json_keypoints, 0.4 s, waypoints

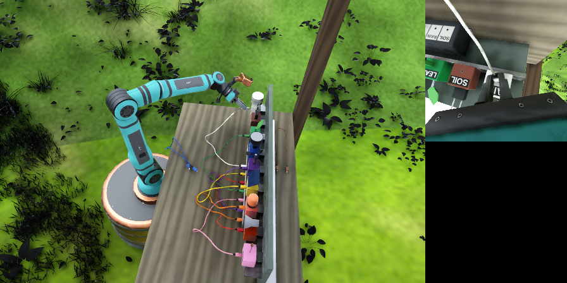R 566 336 997, 81 -16 -56, -10 91 -41, 13. Base. Camera 662 -924 2198, -14 62 -77, 97 23 2
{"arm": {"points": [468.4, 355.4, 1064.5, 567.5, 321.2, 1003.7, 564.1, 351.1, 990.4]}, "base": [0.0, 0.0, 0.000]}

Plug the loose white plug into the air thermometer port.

{"arm": {"points": [476.6, 356.9, 1067.0, 575.0, 328.7, 1003.6, 573.0, 346.8, 995.5]}, "base": [0.0, -0.1, 0.000]}
